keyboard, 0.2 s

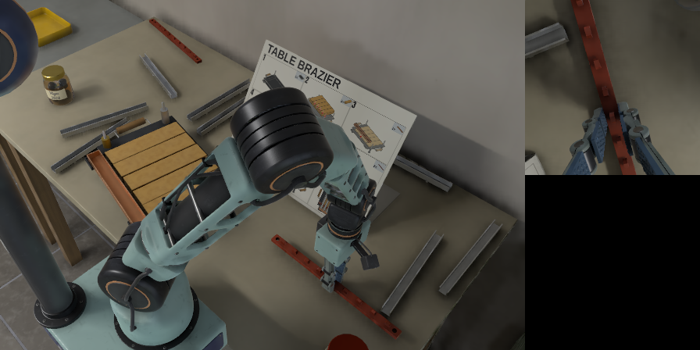R 157 919 571, 0 100 0, -70 0 -72, 19. Base. Camera 963, 0 72 69, 100 -1 0

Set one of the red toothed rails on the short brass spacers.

> d5 r29 s20 e1 x10
